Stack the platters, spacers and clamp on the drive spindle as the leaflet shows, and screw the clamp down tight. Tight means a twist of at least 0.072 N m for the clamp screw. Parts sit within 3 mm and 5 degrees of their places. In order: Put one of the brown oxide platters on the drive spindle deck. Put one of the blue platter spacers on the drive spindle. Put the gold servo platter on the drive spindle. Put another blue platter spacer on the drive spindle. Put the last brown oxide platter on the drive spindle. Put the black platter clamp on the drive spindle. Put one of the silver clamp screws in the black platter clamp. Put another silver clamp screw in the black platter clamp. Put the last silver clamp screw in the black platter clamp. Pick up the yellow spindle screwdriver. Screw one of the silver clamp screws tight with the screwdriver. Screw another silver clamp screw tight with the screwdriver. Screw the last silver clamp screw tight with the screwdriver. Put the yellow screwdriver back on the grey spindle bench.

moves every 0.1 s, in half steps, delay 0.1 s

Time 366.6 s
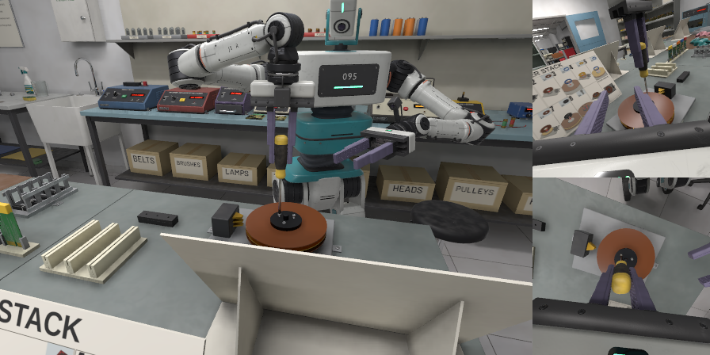C524 R508563410499600501598502481029e450516450 L546565413418516445446510584052e667565484

R497502500497616500500
R497502500497616500500
R497502500500618500500e491494508
R499502501500610500500
R499502501499566501500
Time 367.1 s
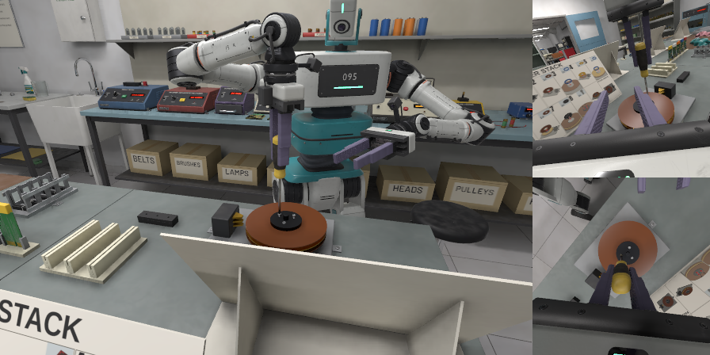C524 R508563410500600502525501403029e448514452 L546565413418516445446510584052e667565484

R500502500499522501500
hold
hold
R499494499500448500500
R500488497500398500500
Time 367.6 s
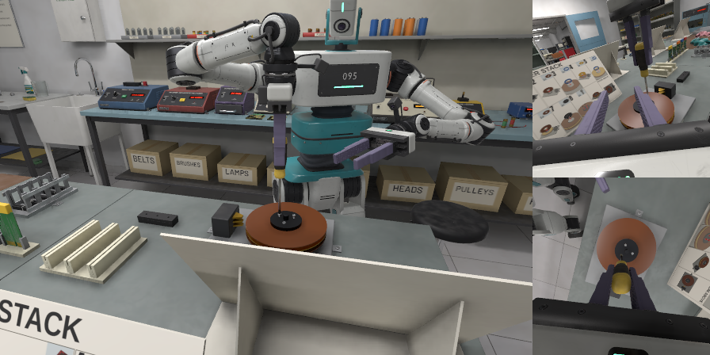C524 R508563410501600501495501400029e448514452 L546565413418516445446510584052e667565484

R501488499499384501500e509494495
R501496499499384501500e507494496
R501498499500384500500
R501498499500384500500
R503500500501382501500
